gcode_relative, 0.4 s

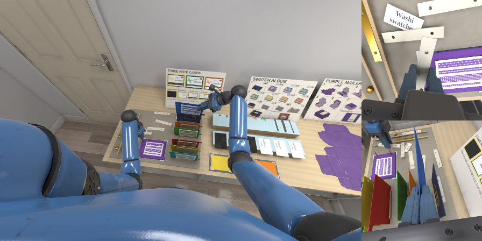R 591 3 250, -1 75 -66, 100 6 5, 5. L 421 346 76, 0 0 -100, -24 -97 0, 21. Base. Head 11 57. Camera 99 14 860, 53 11 -84, 20 -98 0

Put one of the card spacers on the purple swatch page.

T1 G91 G1 X0.0 Y0.0 Z0.0 A0.0 B0.0 C0.0 S0.0
T2 G91 G1 X-37.3 Y-8.4 Z-1.4 A-0.2 B0.1 C14.4 S0.1
